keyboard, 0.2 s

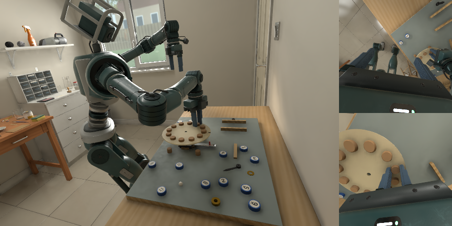R 85 354 758, 0 100 0, 75 0 66, 23. L 22 128 1013, 0 100 0, 36 0 -93, 110. Base. Camera 453, -5 36 93, 99 13 0

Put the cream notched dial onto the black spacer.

R> f5 e1 x23
